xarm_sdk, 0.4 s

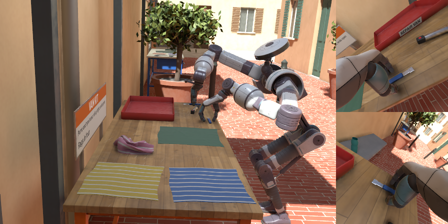R 667 -143 870, 1 0 -100, 0 -100 0, 44, tips 22 26 153, 29 90 154, 6 90 154. L 599 298 870, 0 0 -100, -100 0 0, 44, tips 21 -26 153, 30 -91 154, 5 -89 155. Base. Camera 876 2398 1459, -1 -97 -26, -100 -1 4
right.set_servo_cartesian([667.0, -143.5, 870.1, -179.9, -0.4, 0.1])
right.set_gripper_position(313)
right.move_thumb(22.3, 26.0, 153.2)
right.move_index(29.5, 90.4, 154.2)
right.move_middle(6.1, 90.0, 154.0)
left.set_servo_cartesian([598.6, 297.6, 870.1, -179.9, 0.1, -90.0])
left.set_gripper_position(312)
left.move_thumb(21.1, -25.7, 152.9)
left.move_index(29.6, -90.5, 154.4)
left.move_middle(5.3, -89.2, 154.5)
base.move(0.0, 0.0, 0.0)

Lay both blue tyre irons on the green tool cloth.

right.set_servo_cartesian([667.3, -144.0, 865.8, -180.4, 0.0, 0.2])
right.set_gripper_position(223)
right.move_thumb(21.3, 31.9, 153.4)
right.move_index(29.5, 83.2, 155.2)
right.move_middle(6.1, 83.0, 155.0)
left.set_servo_cartesian([599.3, 297.8, 866.0, -179.8, 0.2, -89.9])
left.set_gripper_position(157)
left.move_thumb(21.2, -31.0, 153.0)
left.move_index(29.7, -83.9, 154.4)
left.move_middle(5.4, -80.7, 154.5)
